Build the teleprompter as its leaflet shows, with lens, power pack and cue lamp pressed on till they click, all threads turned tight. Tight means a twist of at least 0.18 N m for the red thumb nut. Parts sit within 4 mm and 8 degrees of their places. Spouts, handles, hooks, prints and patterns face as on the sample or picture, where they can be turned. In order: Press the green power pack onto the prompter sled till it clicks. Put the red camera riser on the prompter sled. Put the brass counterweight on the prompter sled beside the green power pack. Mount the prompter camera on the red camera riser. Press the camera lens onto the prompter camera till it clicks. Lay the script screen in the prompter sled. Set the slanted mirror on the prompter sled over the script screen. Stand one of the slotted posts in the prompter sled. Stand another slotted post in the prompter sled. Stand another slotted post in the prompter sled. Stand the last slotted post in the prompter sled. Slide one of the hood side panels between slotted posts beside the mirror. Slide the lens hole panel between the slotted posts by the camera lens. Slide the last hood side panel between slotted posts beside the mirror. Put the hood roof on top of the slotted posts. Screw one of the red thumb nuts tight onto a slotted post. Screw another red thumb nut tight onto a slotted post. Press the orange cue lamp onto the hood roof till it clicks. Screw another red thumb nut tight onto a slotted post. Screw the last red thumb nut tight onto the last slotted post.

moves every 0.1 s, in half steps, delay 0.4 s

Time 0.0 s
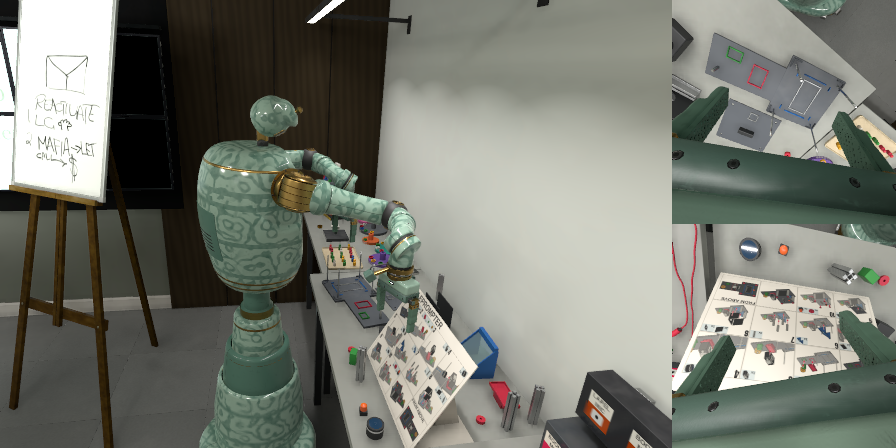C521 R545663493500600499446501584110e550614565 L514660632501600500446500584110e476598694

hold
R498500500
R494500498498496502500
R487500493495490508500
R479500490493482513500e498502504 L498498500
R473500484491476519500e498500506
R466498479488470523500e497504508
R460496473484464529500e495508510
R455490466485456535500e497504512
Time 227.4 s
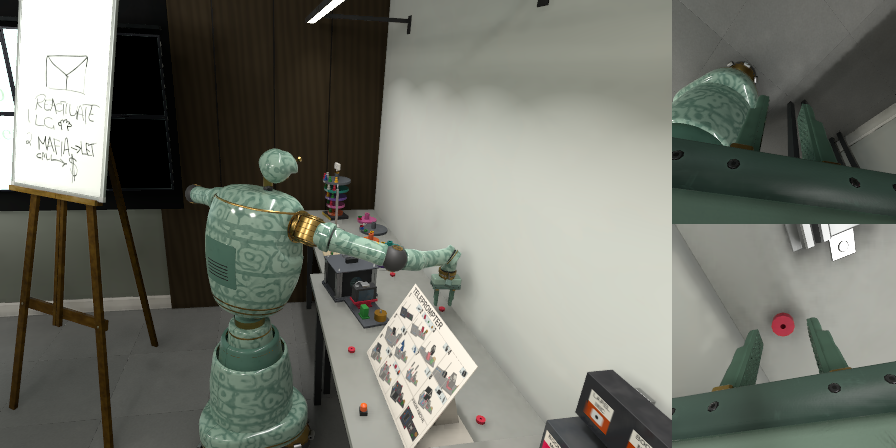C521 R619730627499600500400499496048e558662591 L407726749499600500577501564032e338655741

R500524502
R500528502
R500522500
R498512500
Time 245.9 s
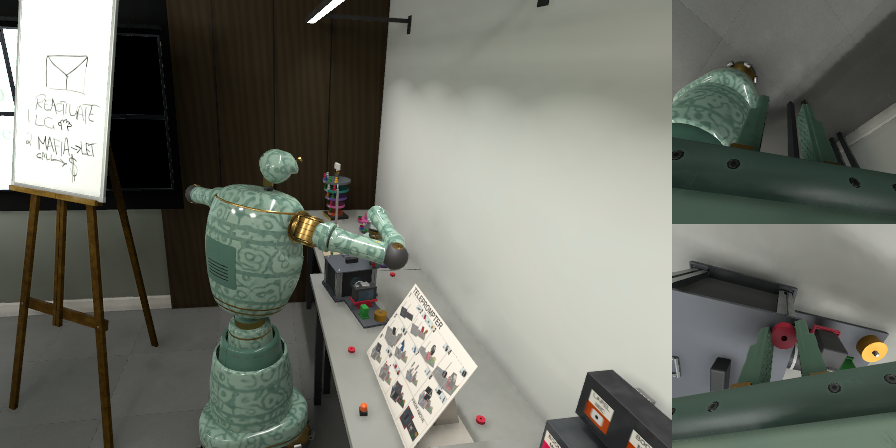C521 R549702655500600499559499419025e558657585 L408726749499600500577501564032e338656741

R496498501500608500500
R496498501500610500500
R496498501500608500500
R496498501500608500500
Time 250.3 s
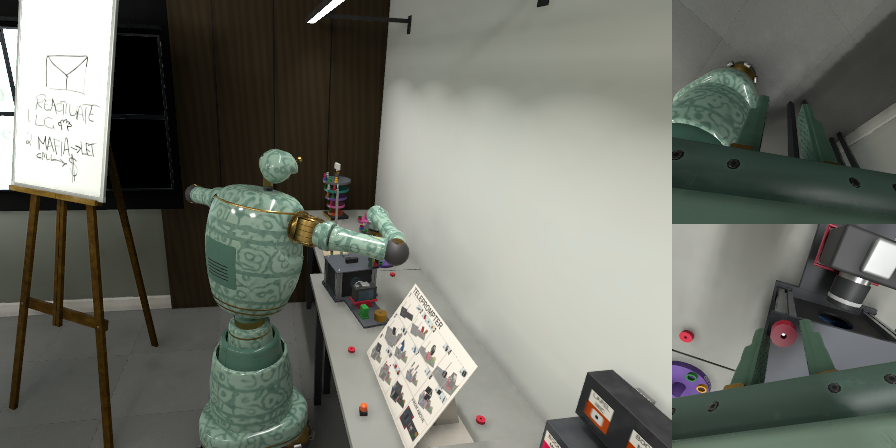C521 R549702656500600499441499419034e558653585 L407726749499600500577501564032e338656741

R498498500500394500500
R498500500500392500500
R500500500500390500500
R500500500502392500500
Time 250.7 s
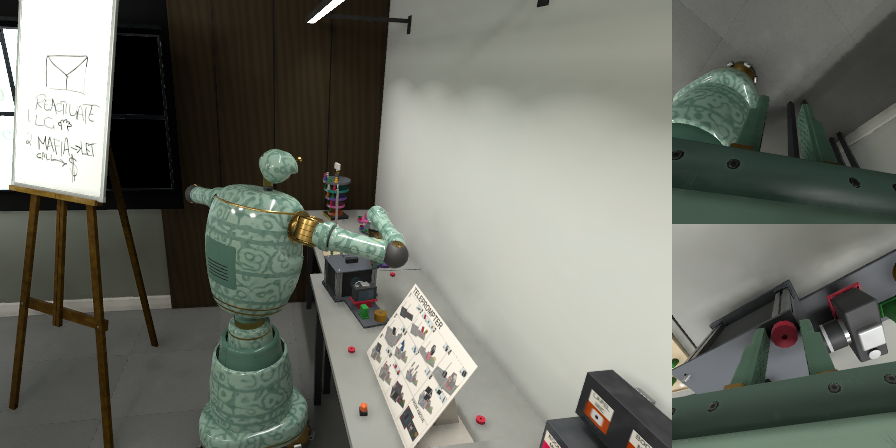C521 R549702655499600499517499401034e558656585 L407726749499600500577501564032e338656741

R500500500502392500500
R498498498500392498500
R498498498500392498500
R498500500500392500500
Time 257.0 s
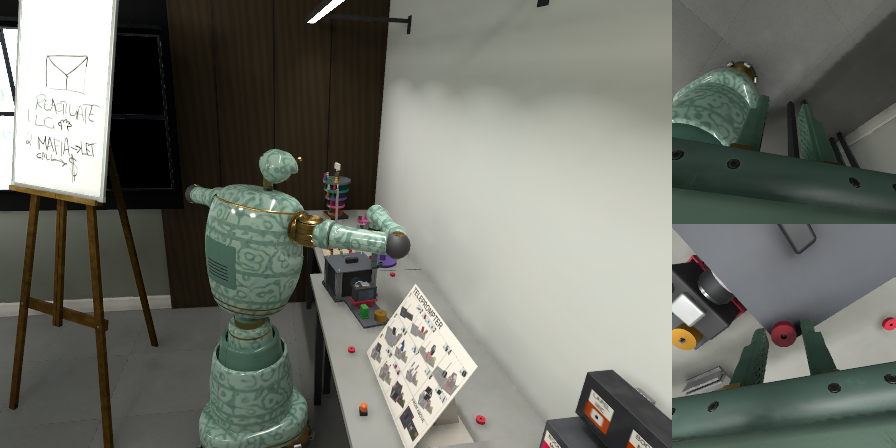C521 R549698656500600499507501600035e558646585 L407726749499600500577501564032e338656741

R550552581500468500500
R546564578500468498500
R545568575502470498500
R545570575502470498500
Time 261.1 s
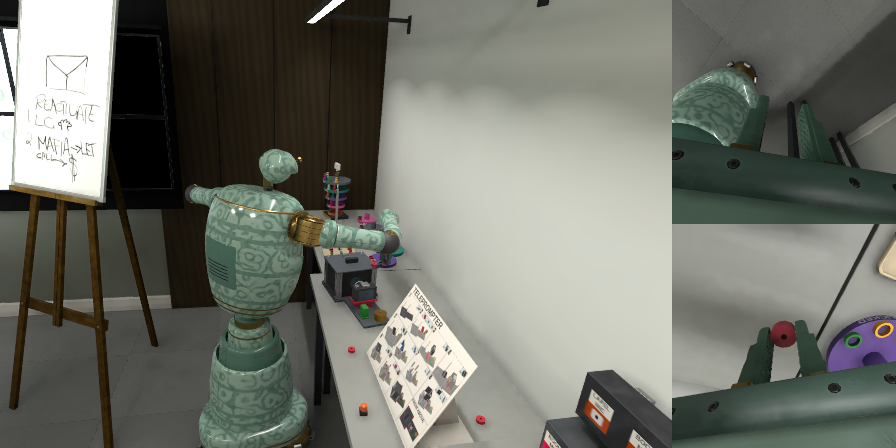C521 R564715697501600500431501572024e558659624 L407726749499600500577501564032e338656741

R432446475498474502500
R443460479498478502500
R458474485498482502500
R477486491
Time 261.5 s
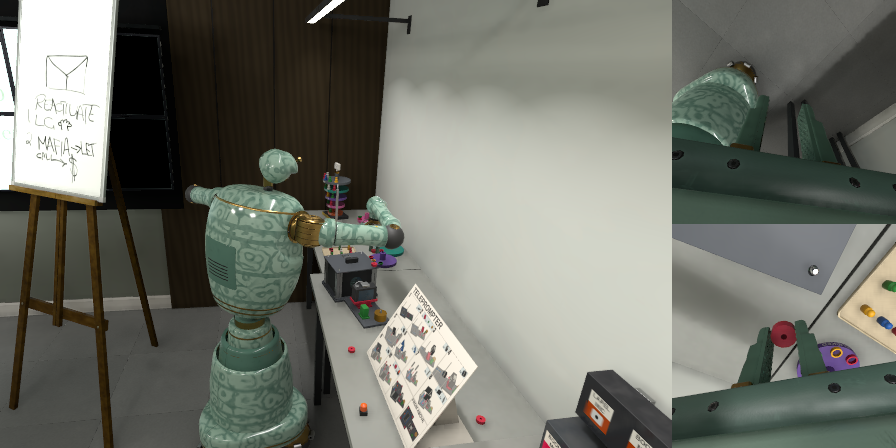C521 R551701692501600500419501558024e560653621 L407726749499600500577501564032e338656741

hold
R498498500
hold
R498502500
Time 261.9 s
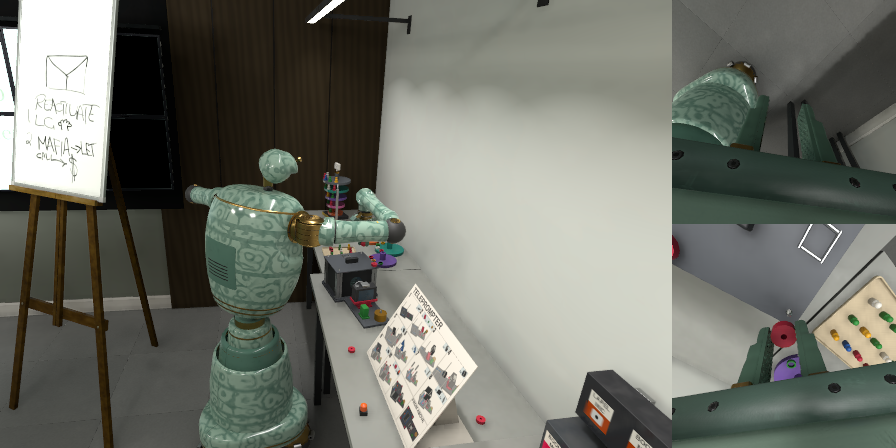C521 R539692688501600500410501544024e560647620 L407726749499600500577501564032e338656741

R497522503502498500500
R497542505
R499538504
R500520500
R500510498
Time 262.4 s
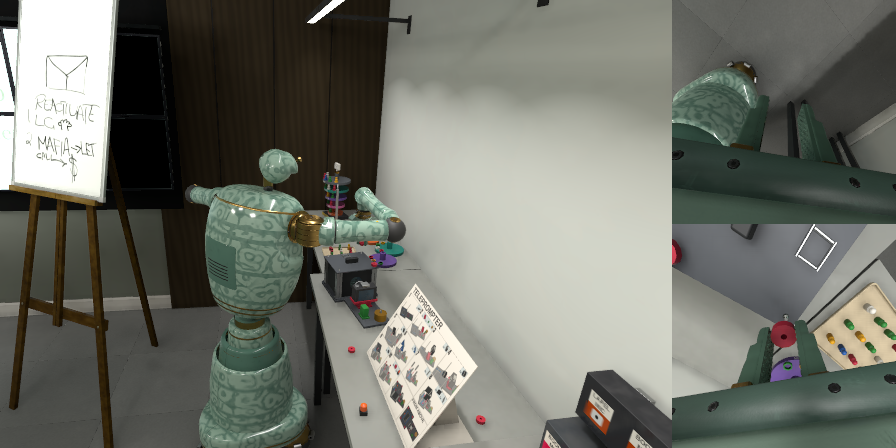C521 R538692688500600499410501543024e560647621 L407726749499600500577501564032e338656741

R498508498
R500510500
R500508500
R498504500
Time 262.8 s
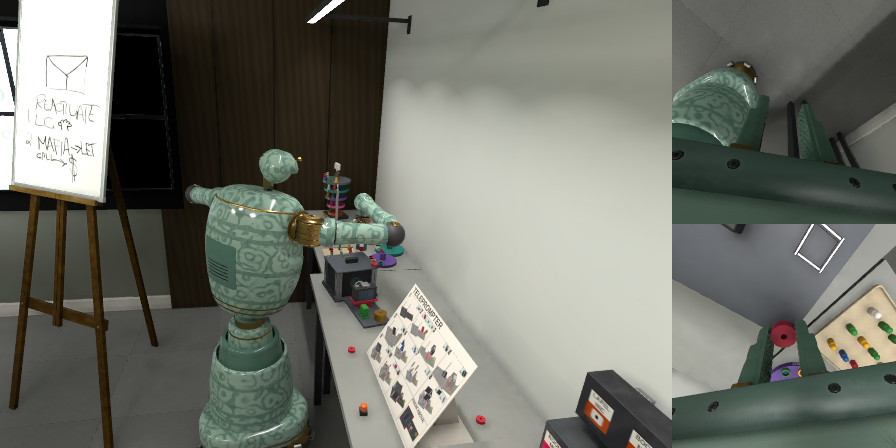C521 R538699689500600500409500542024e560651621 L407726749499600500577501564032e338656741

hold
hold
R498500500500538502500
R500500500500576502500
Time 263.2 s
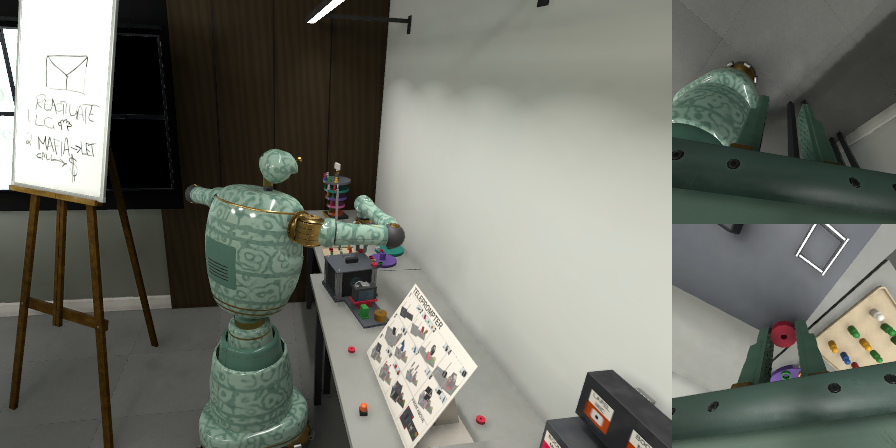C521 R538701688500600500409500542024e560653620 L407726749499600500577501564032e338656741

R498500500500592500500
R498500500502592500500e500484498
R498500502502592502500
R498500502502592502500
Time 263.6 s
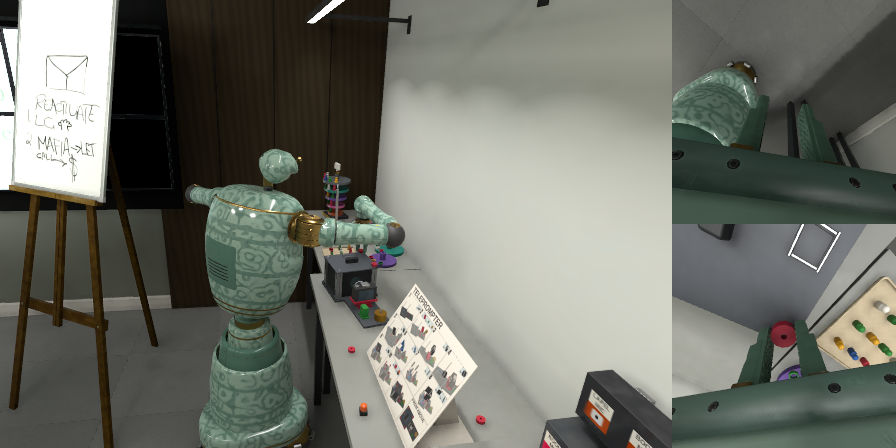C521 R538701688500600499419500558024e560652620 L407726749499600500577501564032e338656741

R498500502502592502500
R498500502502586502510
R498500502502558500500
R500500500502520500500
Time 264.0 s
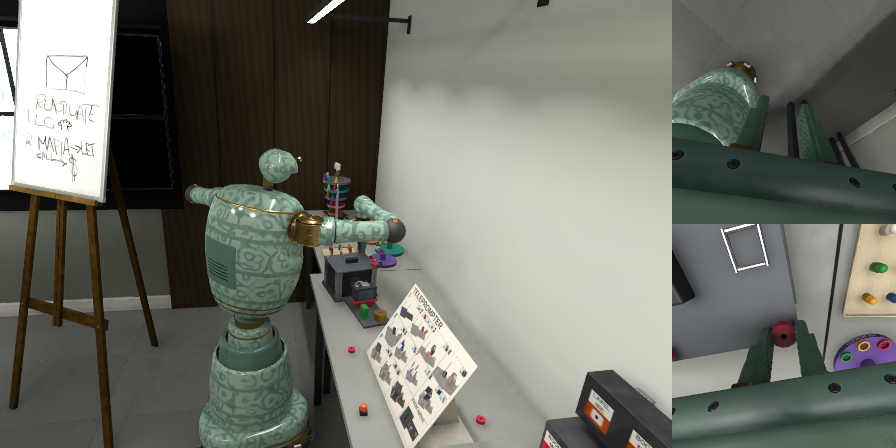C521 R538701688500600499472501596024e560647620 L407726749499600500577501564032e338656741

R500498500502466500500
R500498500500420500500
R500500500500398500500e500530500
R498500500500394500500
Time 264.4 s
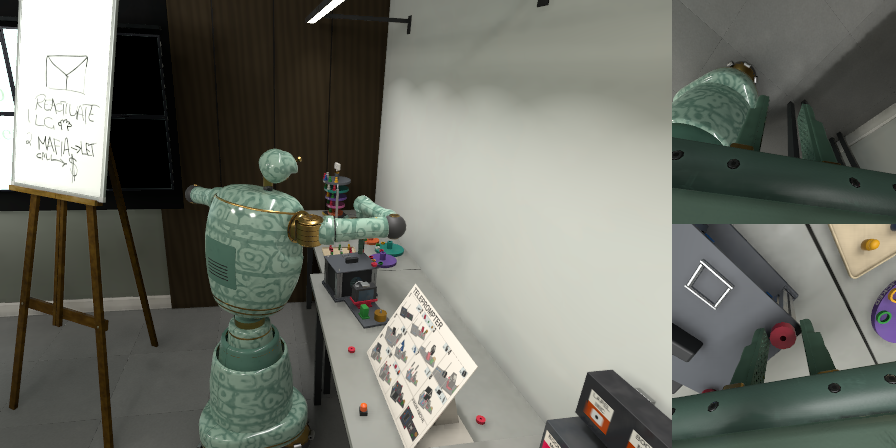C521 R537701689500600499523501597034e560643621 L407726749499600500577501564032e338656741

R500500498500394500500
R498498498500394500500
R500498500500396498500
R500500500500394498500e497530503
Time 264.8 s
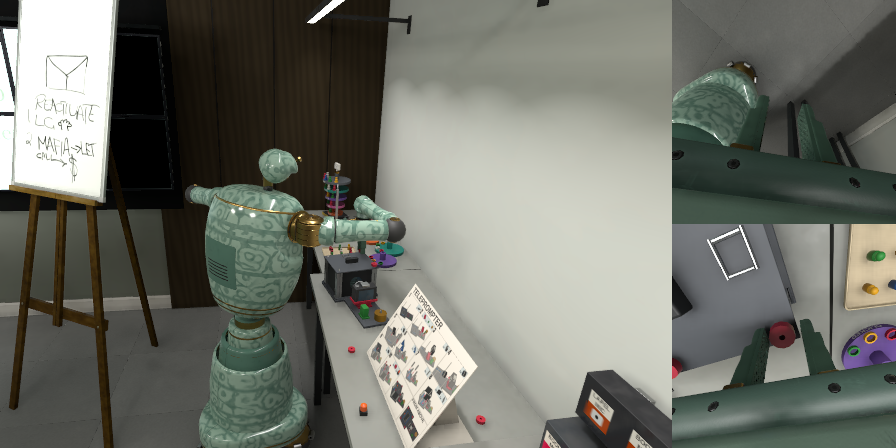C521 R537701689500600500467500594034e560646620 L407726749499600500577501564032e338656741

R500500500500394500500
R498500498500394500500
R498498498500394498500
R500500498500396498500e493530505
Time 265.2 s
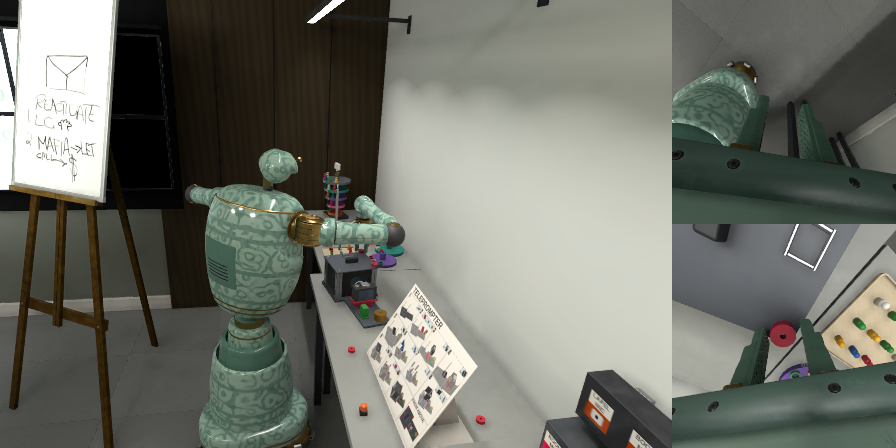C521 R538701689500600500407500536034e560653620 L407726749499600500577501564032e338656741

R500500500500396498500
R500500500500394500500
R498500500500394500500e492530507
R500500500500394498500
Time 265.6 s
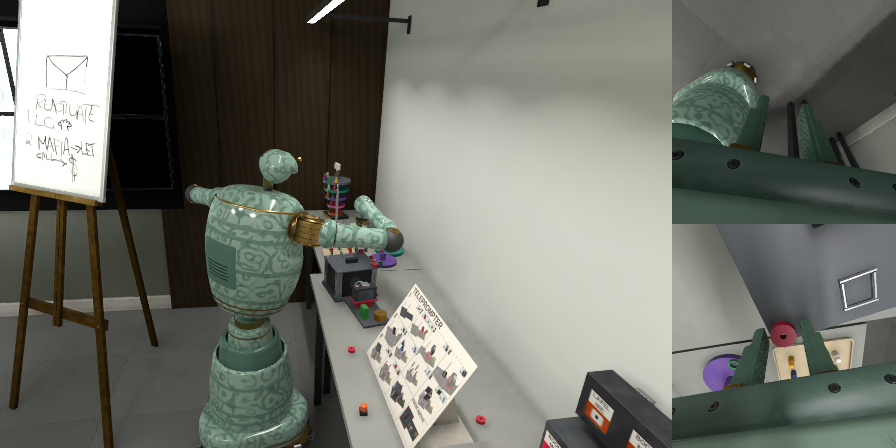C521 R538701688500600500408500461034e559659621 L407726749499600500577501564032e338656741

R500500498500396498500
R498498498500394500500
R498500500500394500500e497510503
R500500500500396498500e500502502
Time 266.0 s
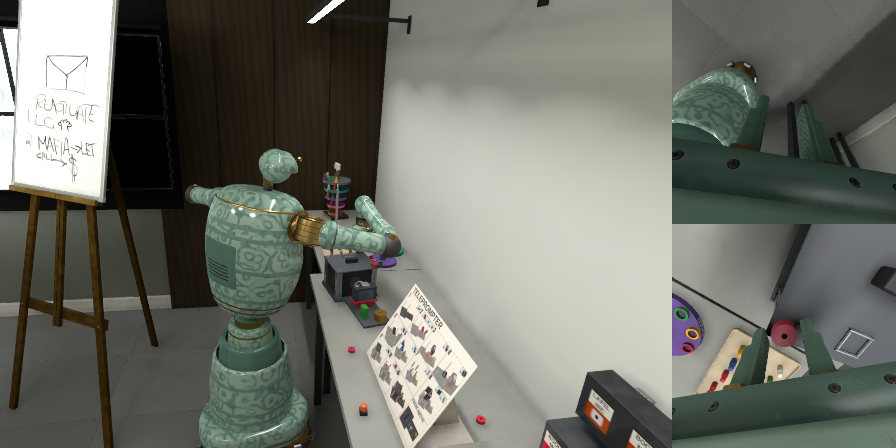C521 R537701689499600500453499412034e558664622 L407726749499600500577501564032e338656741

R500498500500396498500e500500500
R500498498500394500500e500498500
R498500498500394500500e500498498
R500500500500396500500e500502498
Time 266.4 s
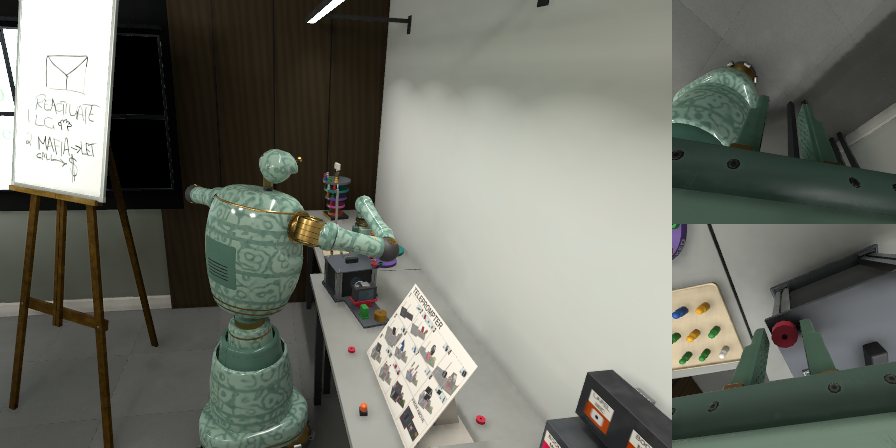C521 R538701689500600500537500407034e557668623 L407726749499600500577501564032e338656741

R500498500502394500500e500502500
R500498500502398500500e500498498
R500498498500430498500
R500500498500460498479
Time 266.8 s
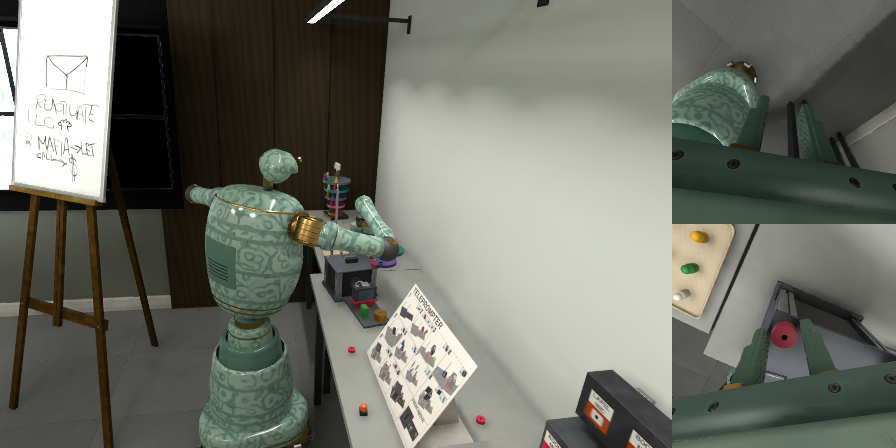C521 R537701688500600499587500450034e556668623 L407726749499600500577501564032e338656741

R498500500500482500500
hold
hold
R500500500500500500500
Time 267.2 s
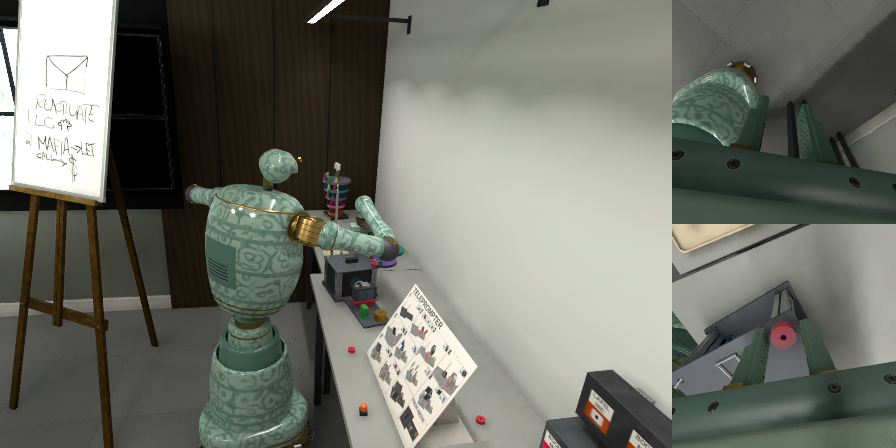C521 R538701688500600500600500509034e556667623 L407726749499600500577501564032e338656741

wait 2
R500500500500544500500
R500500500500590500500
R500500500500610502500
R500500500500610502500
R498500500500610502500
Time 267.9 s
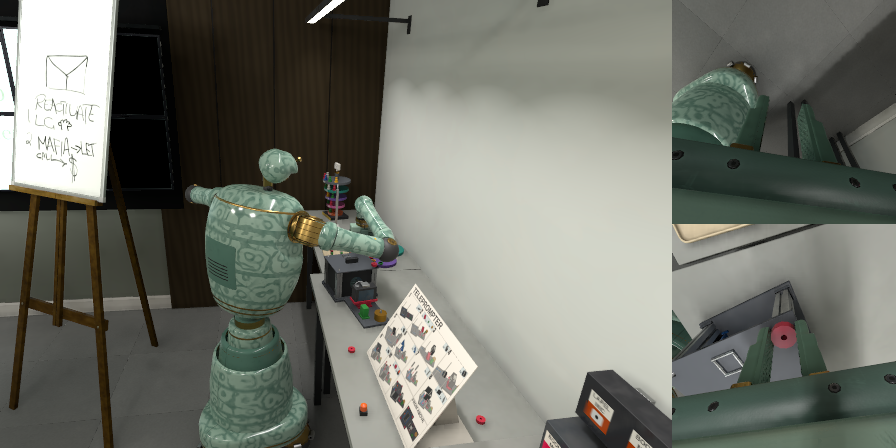C521 R538701688500600500599500511025e557667622 L407726749499600500577501564032e338656741

R498500500500610502500e507476497
R498500500500610502500
R498500502502612502500
R498500502502612502500
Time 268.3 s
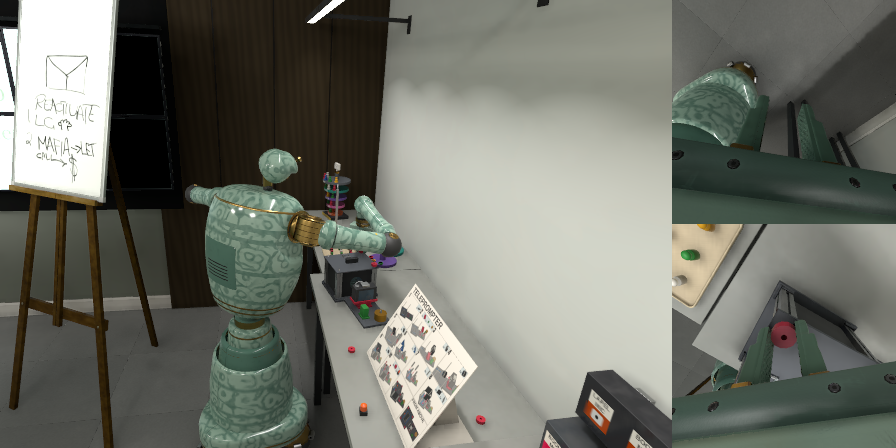C521 R538701688500600500578500437025e559660621 L407726749499600500577501564032e338656741

R498500502502610502500
R498500502502610500500
R500500502502612500500
R500500502502610500500
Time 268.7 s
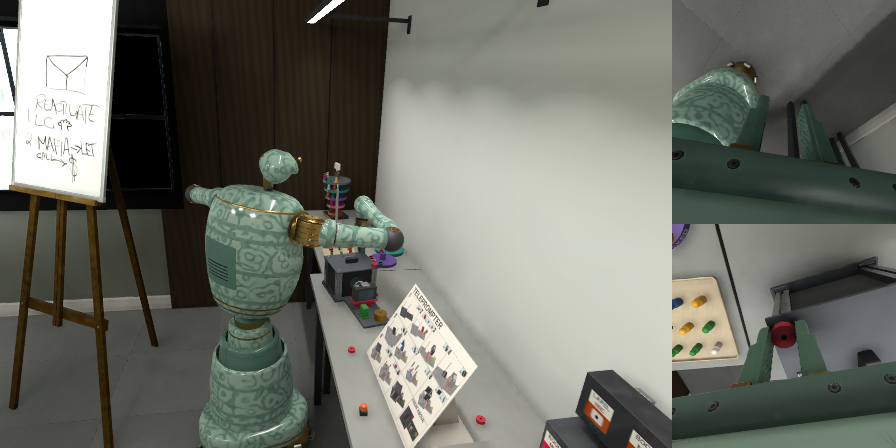C521 R538701688500600499519499402025e560656621 L407726749499600500577501564032e338656741

R500500502502610500500
R500500502502610500500
R500500502502610500500
R500500502502610500500
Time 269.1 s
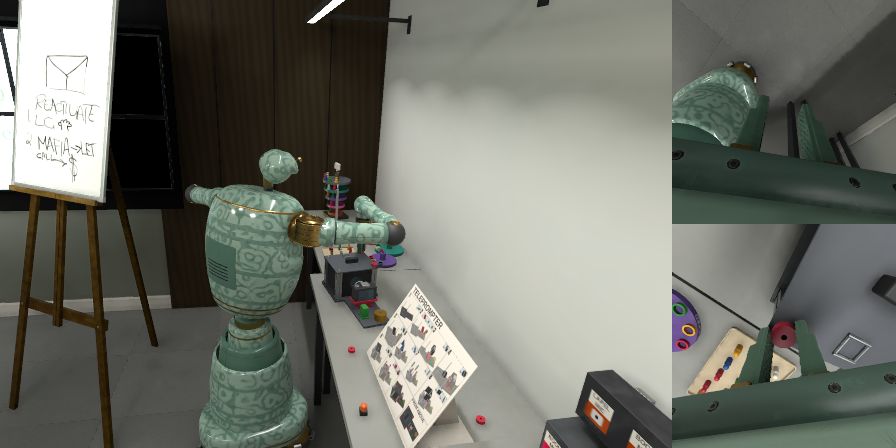C521 R538701688500600499441499419025e560649620 L407726749499600500577501564032e338656741

R500500502502610500500
R500500502502610500500e498482502
R500500502502610500500
R500500502502612500500
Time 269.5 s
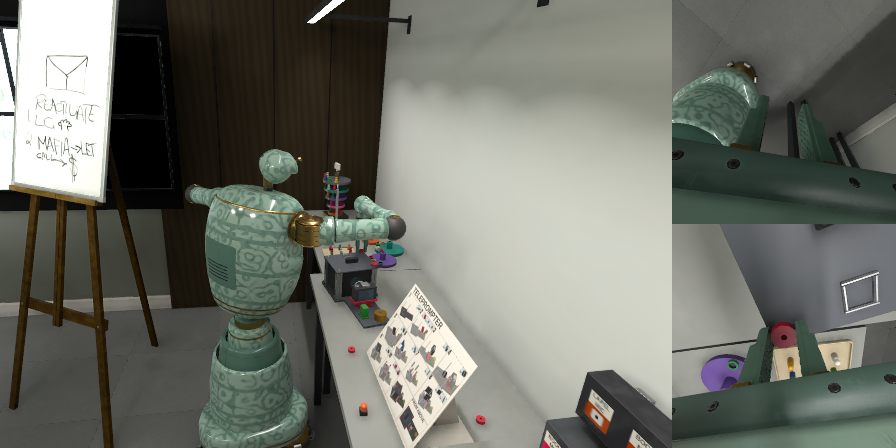C521 R538701688500600499401500486025e560644620 L407726749499600500577501564032e338656741

R500500502502610500500
R500500502502610500500
R500500502500604500510
R500500502500570500509
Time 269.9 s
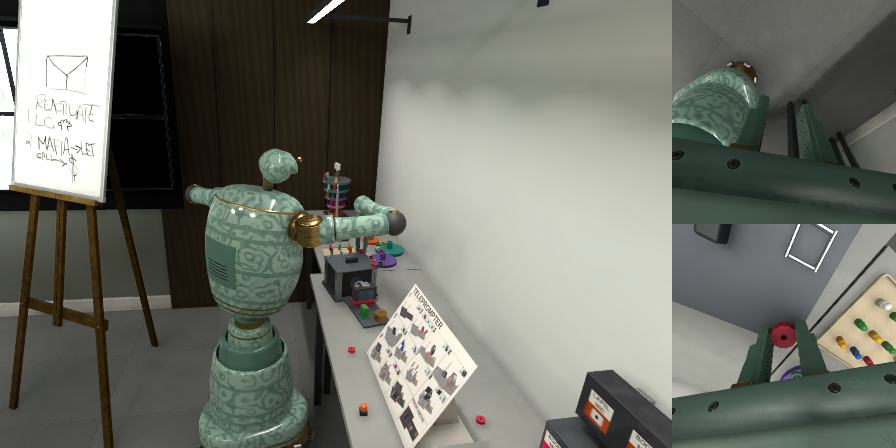C521 R538701688500600499428500570025e560637621 L407726749499600500577500564032e338656741

R500500502502524500500
R500498500502464498500
R500498498500418498500
R498498498500396500500
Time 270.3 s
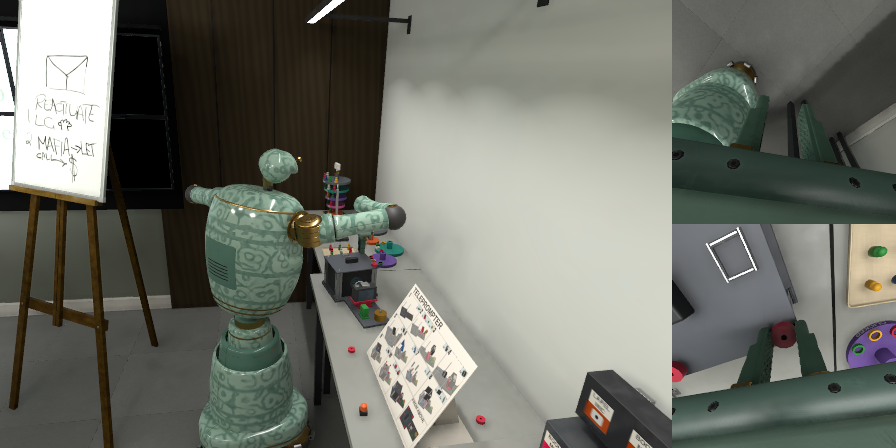C521 R538701688500600499496501600034e559633621 L407726749499600500577501564032e338656741

R498498500500392500500
R500500500500394500500
R500500498500394500500
R500500498500392500500
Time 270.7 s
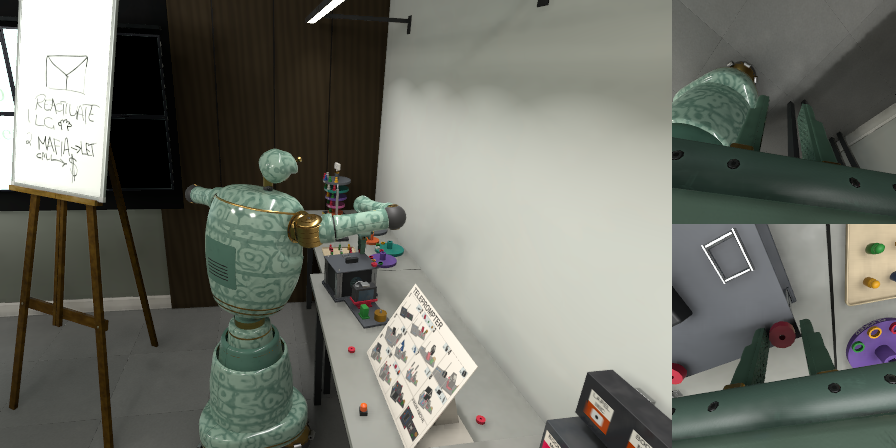C521 R538701689500600500473500596034e559634621 L407726749499600500577501564032e338656741

R498500500500392498500
R498500500500392498500
R500498500500394498500
R500498500500394500500
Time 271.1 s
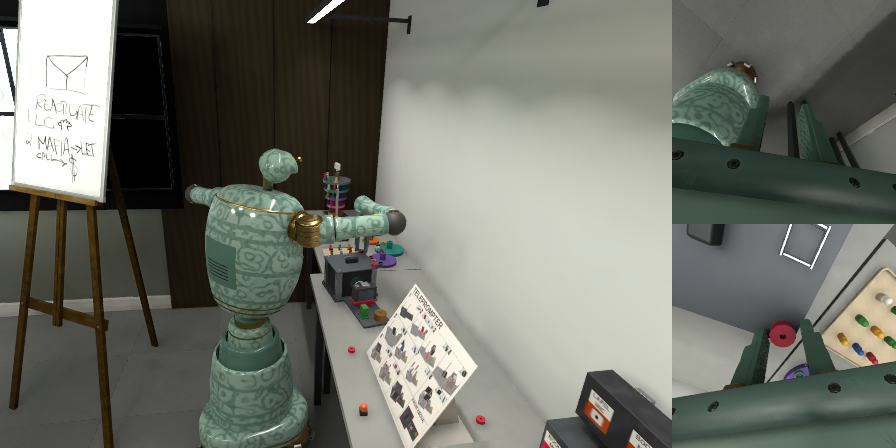C521 R538701689499600500413500549034e560640620 L407726749499600500577501564032e338656741

R500500500500392500500
R498500500500392498500e500532500
R500500500500392498500
R500500498500394500500
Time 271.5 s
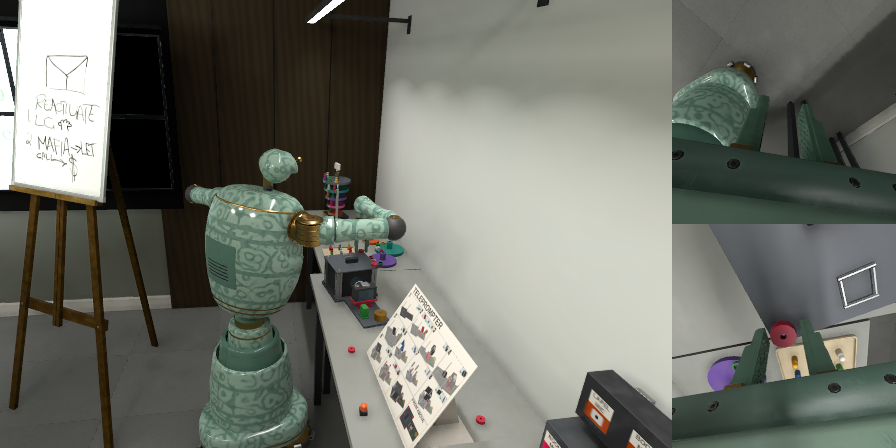C521 R538701689500600500403500474034e560645620 L407726749499600500577501564032e338656741

R500498498500394500500
R498500498500392498500
R498500500500392498500
R500500500500392500500
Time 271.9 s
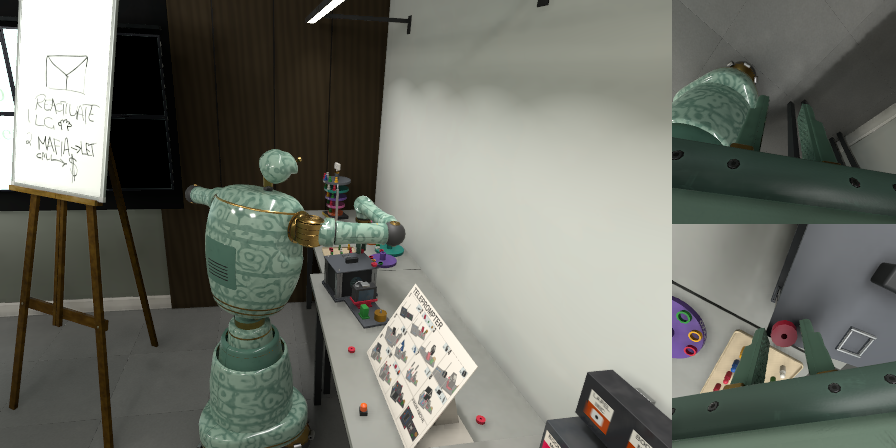C521 R538701689500600500451500413034e560651620 L407726749499600500577501564032e338656741

R500498500500392500500e493532505
R500500498500394498500
R498500500500394498500
R498500500500392500500
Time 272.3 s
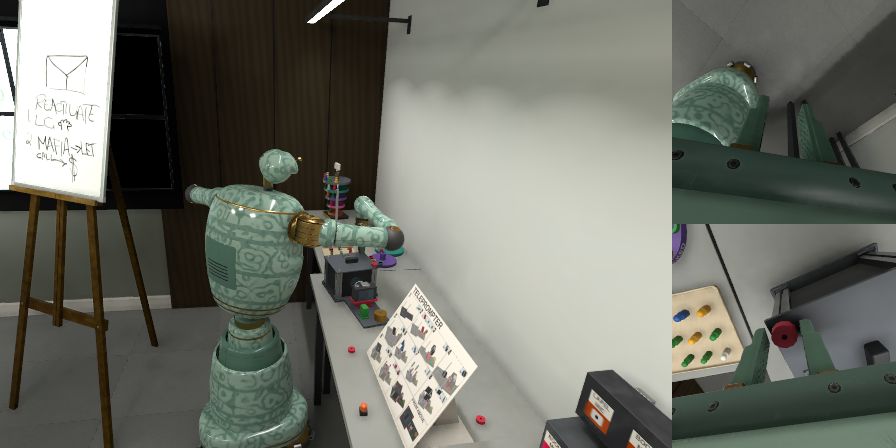C521 R538701689500600500535500406034e559657621 L407726749499600500577501564032e338656741

R500500500500392500500
R500500498500394500500e490534506
R500498498500400500500e493522505
R500500500500428500500
